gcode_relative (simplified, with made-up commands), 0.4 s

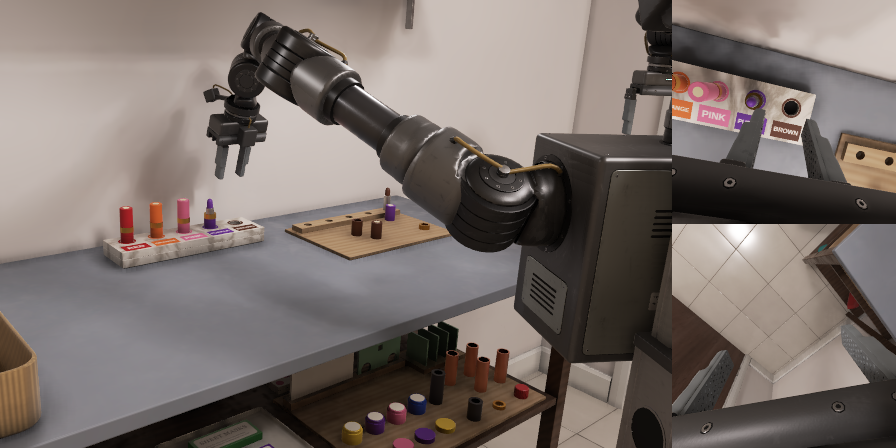R 571 -312 263, 0 0 -100, 0 100 0, 110. L 637 582 148, 25 15 -96, 51 -86 0, 38. Base. Camera -761 623 460, 94 -18 -29, -17 -98 5

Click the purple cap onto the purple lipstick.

T2 G91 G1 X25.7 Y-84.6 Z-12.6 A0.2 B-0.1 C-3.7 S38.3
